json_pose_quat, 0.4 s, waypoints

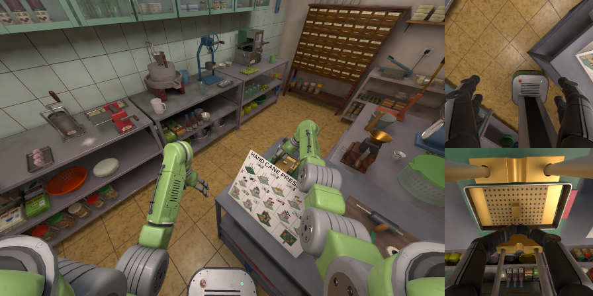R 701 -344 70, 19 18 -96, -70 72 0, 0, tips 18 -9 146, 18 4 146, -18 48 147, -18 -46 147. L 434 148 134, 0 0 -100, 0 -100 0, 126, tips 18 74 147, 18 -74 147, -18 -74 147, -18 74 147. Base. Camera 115 0 750, 69 1 -72, 1 -100 0
{"right": {"position": [0.701, -0.344, 0.070], "rotation": [0.123, -0.372, 0.919, 0.049], "gripper": 0.000, "thumb": [0.018, -0.009, 0.146], "index": [0.018, 0.004, 0.146], "middle": [-0.018, 0.048, 0.147], "ring": [-0.018, -0.046, 0.147]}, "left": {"position": [0.434, 0.148, 0.134], "rotation": [0.000, -1.000, 0.000, 0.001], "gripper": 0.126, "thumb": [0.018, 0.074, 0.147], "index": [0.018, -0.074, 0.147], "middle": [-0.018, -0.074, 0.147], "ring": [-0.018, 0.074, 0.147]}, "base": [0.000, 0.000, 0.000]}

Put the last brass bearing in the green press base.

{"right": {"position": [0.700, -0.344, 0.070], "gripper": 0.093, "thumb": [0.018, -0.055, 0.146], "index": [0.018, 0.055, 0.146], "middle": [-0.018, 0.054, 0.147], "ring": [-0.018, -0.053, 0.147]}, "left": {"position": [0.435, 0.148, 0.134]}}
